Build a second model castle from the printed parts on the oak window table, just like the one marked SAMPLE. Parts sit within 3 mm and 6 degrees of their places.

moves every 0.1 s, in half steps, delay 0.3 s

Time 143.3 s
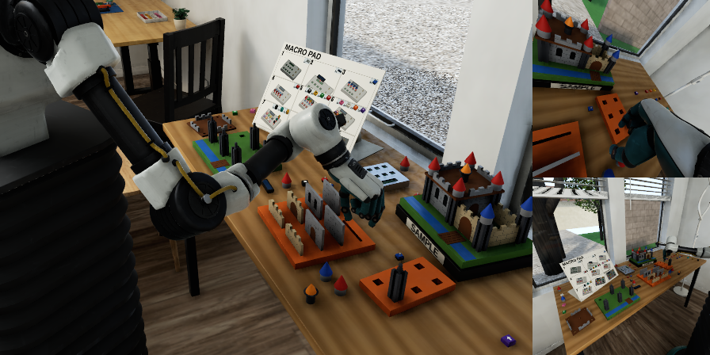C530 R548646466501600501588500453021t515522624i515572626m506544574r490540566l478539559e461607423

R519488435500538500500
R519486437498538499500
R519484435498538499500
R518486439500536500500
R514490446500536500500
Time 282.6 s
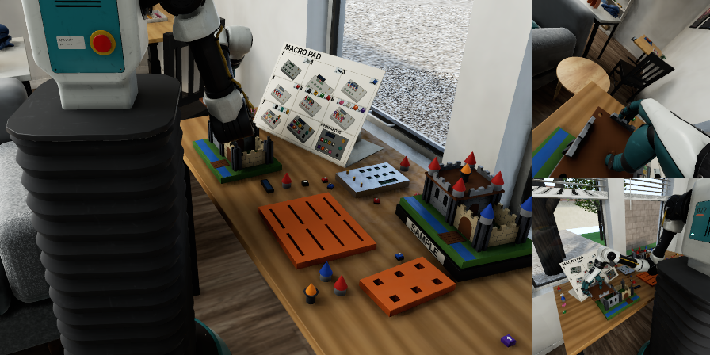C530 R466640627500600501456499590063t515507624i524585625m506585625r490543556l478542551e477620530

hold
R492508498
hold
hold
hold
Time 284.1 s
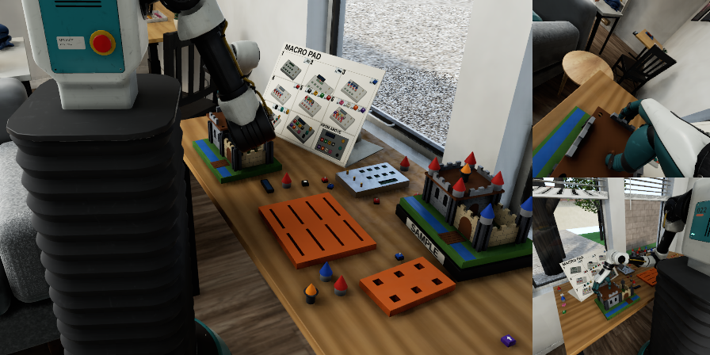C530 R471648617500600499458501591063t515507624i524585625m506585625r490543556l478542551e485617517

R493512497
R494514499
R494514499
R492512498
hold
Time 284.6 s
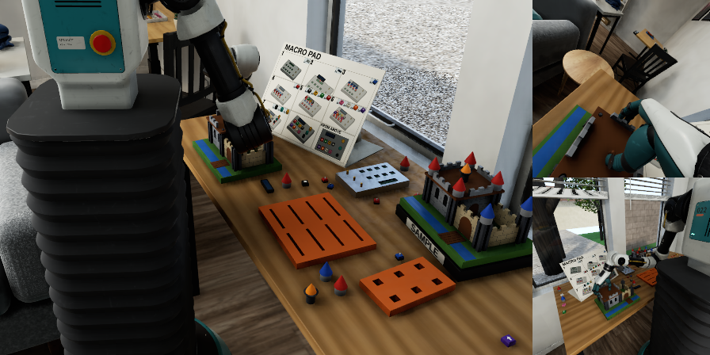C530 R471650617501600499458501591063t515507624i524585625m506585625r490543556l478542551e484618516

R496498498500500500500
R496498498
hold
R492502498
hold
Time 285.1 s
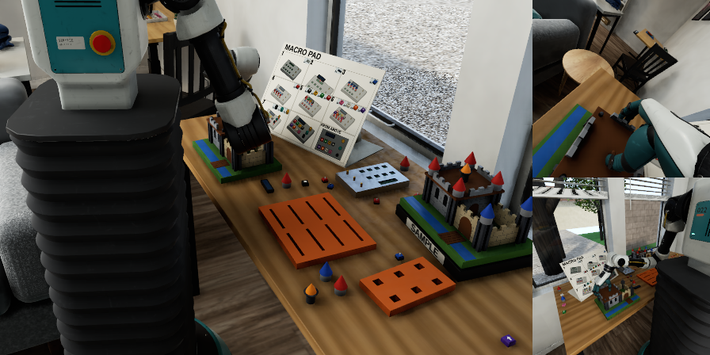C530 R471651617500600499458501591063t515506624i524585626m506585625r490543556l478542551e484618516

hold
Ri500493499m499494499
R492502498t500507500i500497500m500497500
Rt500499500i500501500m500501500
Rt500498500i500502500m500502500
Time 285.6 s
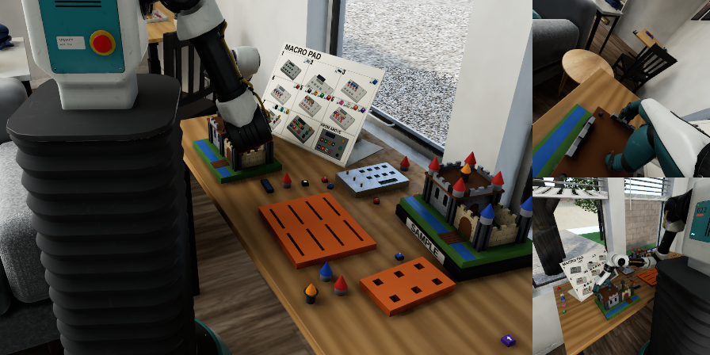C530 R471651617500600499458501591063t515506625i524585625m506585625r490543556l478542551e484618516

Rt500496500i500504500m500504500
Rt500495500i500506500m500506500r500498502l500499502
Rt500496500r500499504l500499503
Rt500499500r500498507l501498506
Rt500501500l500499504
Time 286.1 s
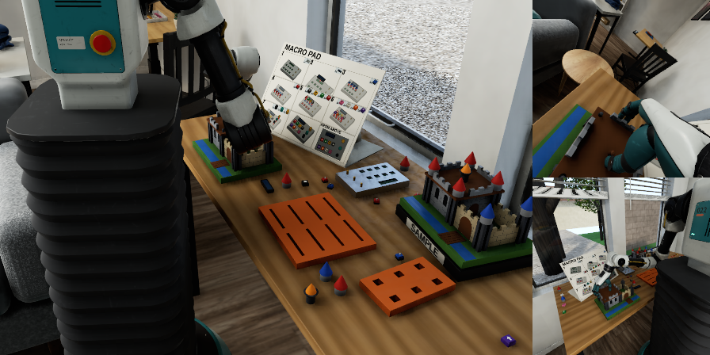C530 R471651617500600499458501591070t515503625i524588625m506588625r490543556l478542551e484618516

R492488498r500500504l500500503
R492466498r500500502l500500502
R491444501r500500502
R493436507
R493444512500508500500r500500502l501500501
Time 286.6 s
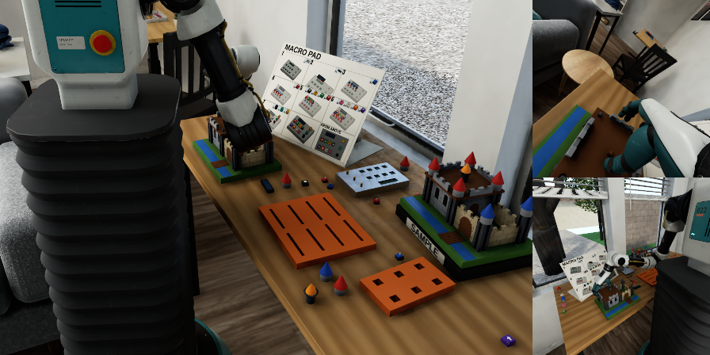C530 R471649617500600499458501591076t515501624i524592625m506592625r490541563l478540557e484618516

R493462514501522502500r500499501
R492474517502534503500r500499501
R493476522502536503500l500499501
R494474523501536504500
R493472526501536504500
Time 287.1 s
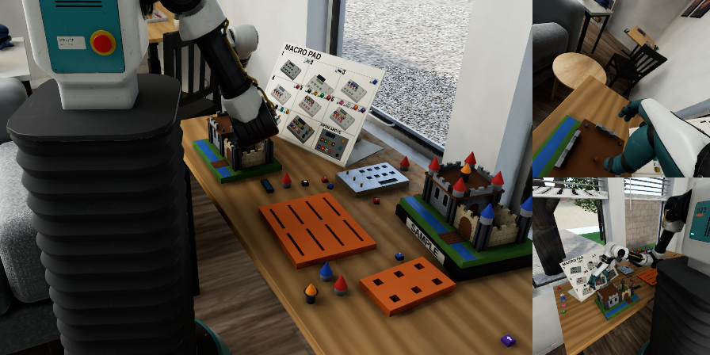C530 R471636619499600499468500595076t515501624i524592625m506592625r490540566l479540559e487616521

R494472528502536503500
R496472527502536503500
R495472525502536503500
R495470525502536503500
R495470525502536503500
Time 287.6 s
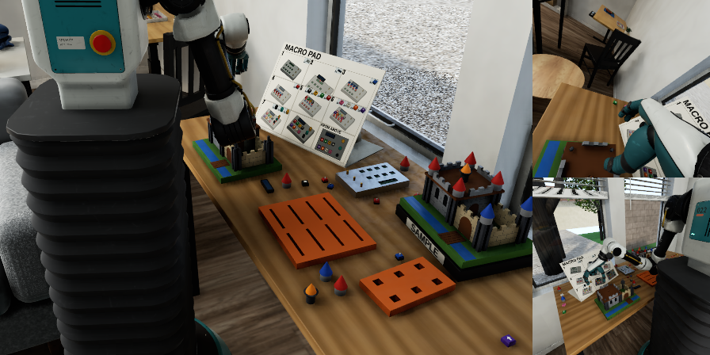C530 R472628626494600501501499600076t515501624i524592625m506592625r490540566l479539560e475620529

R495470525502536503500
R495472525501536502500
R495472525501536502500
R495470525502536503500
R498470525502536503500
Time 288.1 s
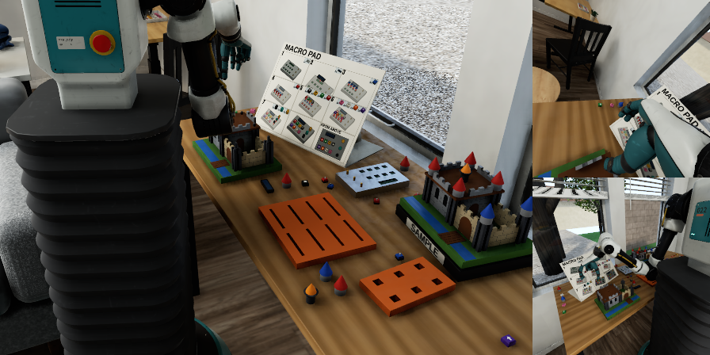C530 R473620633491599505533498594076t515501624i524592625m506592625r490540566l479539560e461621540

R498470525502536503500
R496470524502536503500
R496472524502536503500
R496472524501534502500
R496476519501528502500
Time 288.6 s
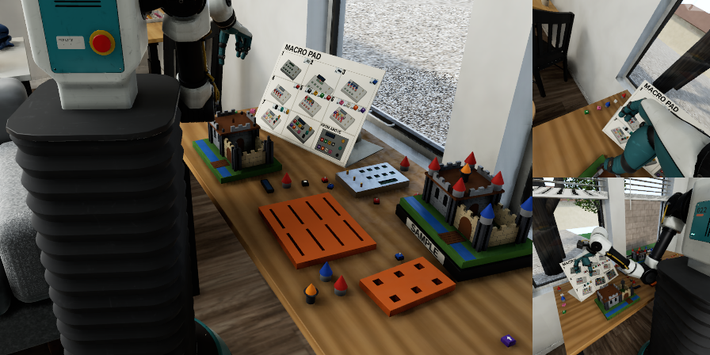C530 R473612640489599509562499578076t515501624i524592625m506592625r490540566l479539560e450617553

R494482513501522502500
R494490506501514502500
hold
hold
R494500499
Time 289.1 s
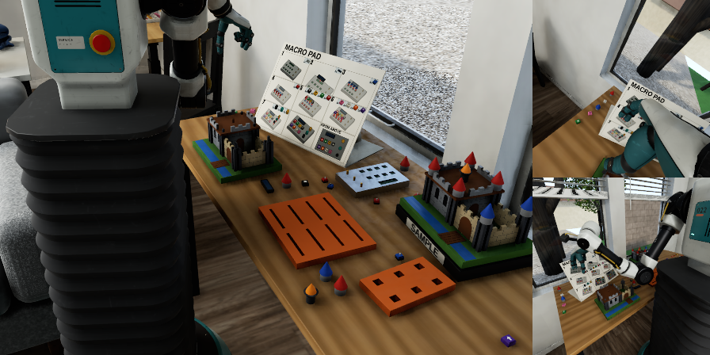C530 R474606645489599513580501560076t515501624i524592625m506592625r490540566l479539560e444612562

hold
hold
R491502501
hold
hold
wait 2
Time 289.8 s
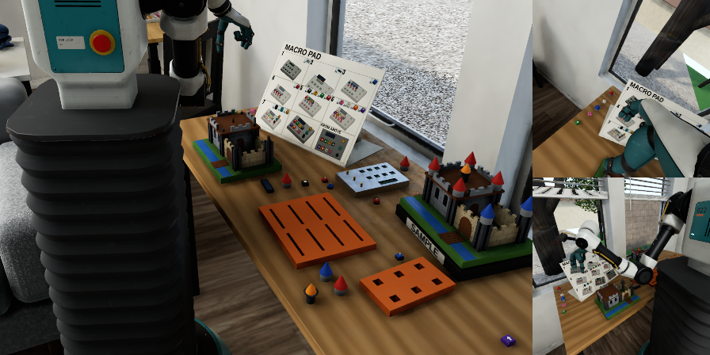C530 R474606645489599513581501559076t515501624i524592625m506592625r490540566l479539560e444611563

R494510499e548506507
R494524499e549522509
R493542497e549540509
R493554497e548550507
R494558499e548552504
R494554499e548548507
R494546499e547544510
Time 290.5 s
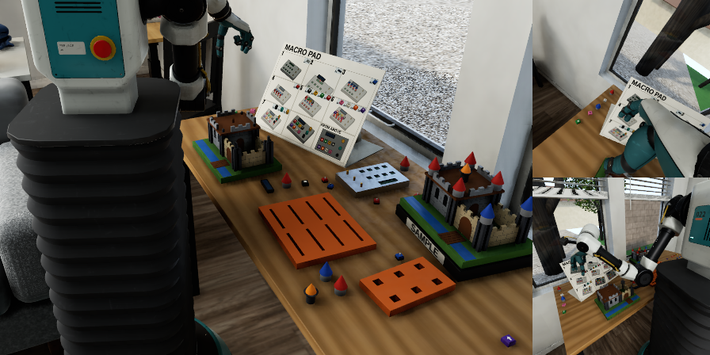C530 R474611645489599513581501559076t515501624i524592625m506592625r490540566l479539560e444616563

R494544499e545544511
R494542499e546544513
R493542497e546544513
R493542497e546544513
R494534499e544542516
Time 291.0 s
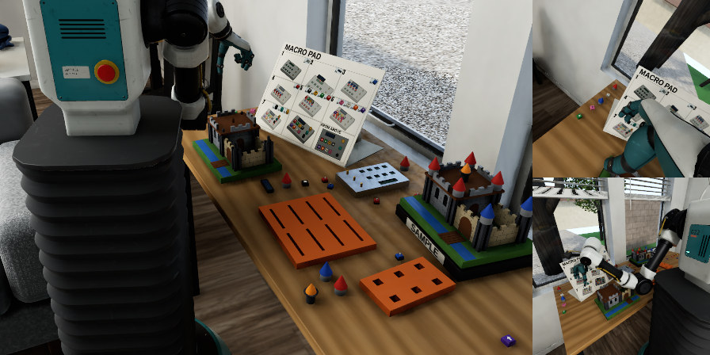C530 R474624645489599513581501559076t515501624i524592625m506592625r490540566l479539560e444629563

R494520499e545532521
hold
hold
hold
hold
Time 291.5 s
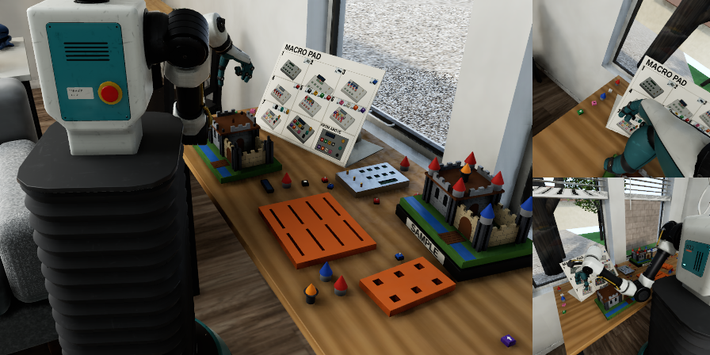C530 R474634645489599513581501559076t515501624i524592625m506592625r490540566l479539560e444640565

hold
hold
B504499503
B511498509
B521498516
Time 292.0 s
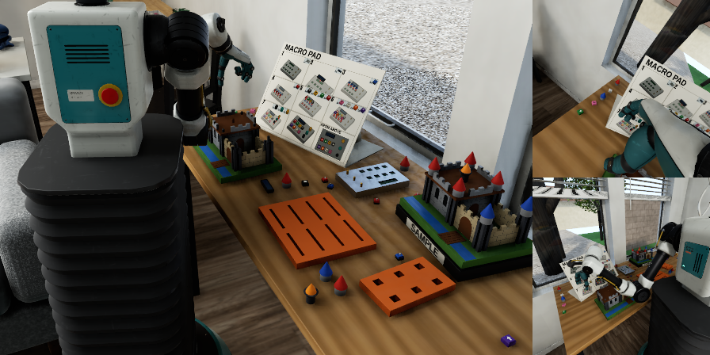C530 R474633645489599513581501559076t515501624i524592625m506592625r490540566l479539560e444640565

B529498522
B536497528
B540496533
B543495535
B544494536
